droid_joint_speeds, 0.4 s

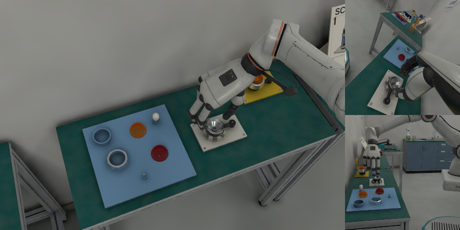R joints -9 41 73 12 91 -141, 645 227 73, 1 2 -100, -33 94 1, 54, tips 21 29 176, 33 104 178, 9 104 178, -14 59 91, -30 55 83. Torso joints 396. Camera 147 393 880, 53 -4 -84, -2 -100 4

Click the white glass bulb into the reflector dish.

[-0.19, -0.07, 0.00, 0.28, -0.46, 0.79, 0.74, 0.000, 0.017, -0.002, 0.000, -0.016, -0.002, 0.000, -0.014, -0.002, 0.000, 0.000, -0.003, -0.002, -0.001, -0.004, 0.000]
